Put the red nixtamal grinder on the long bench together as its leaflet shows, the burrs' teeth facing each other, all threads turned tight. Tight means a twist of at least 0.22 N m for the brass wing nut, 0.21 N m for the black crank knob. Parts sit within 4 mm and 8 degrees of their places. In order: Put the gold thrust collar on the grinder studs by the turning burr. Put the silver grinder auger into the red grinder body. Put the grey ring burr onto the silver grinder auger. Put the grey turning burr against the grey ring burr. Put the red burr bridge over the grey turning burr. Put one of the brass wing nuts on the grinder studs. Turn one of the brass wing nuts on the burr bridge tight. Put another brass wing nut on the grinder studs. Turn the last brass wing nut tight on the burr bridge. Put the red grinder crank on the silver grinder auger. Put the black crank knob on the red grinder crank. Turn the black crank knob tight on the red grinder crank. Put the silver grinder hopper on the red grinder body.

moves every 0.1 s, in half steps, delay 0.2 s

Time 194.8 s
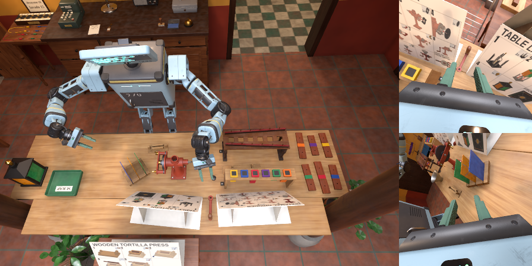C558 R327803417580558486450553432040e257781497 L500795359514579440403501478041e520779457

Le518460505
L500500500e516462504
Le514462504
Le512462504
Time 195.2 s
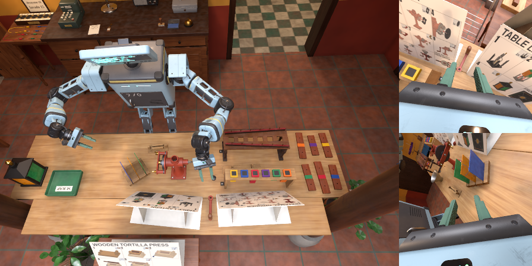C558 R327803417580558486450553432040e257781497 L500795359514579440403501478041e524770459

L502500500e510464503
Le508464503
Le506464503
Le504470503
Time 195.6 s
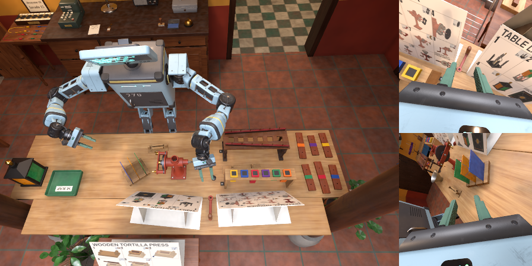C558 R327803417580558486450553432040e257781497 L500795359514579440402500478041e527762459

hold
L502500500500498500500
hold
hold
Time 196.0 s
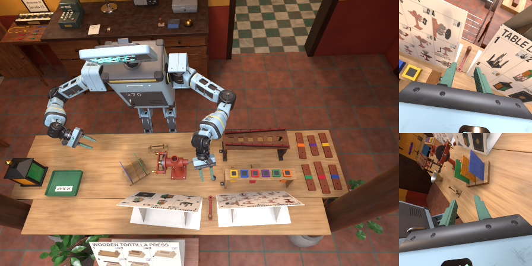C558 R327803417580558486450553432040e258781497 L500795359514579440402500478041e528756460

L500522502
L500548502
L502576502
L504592501
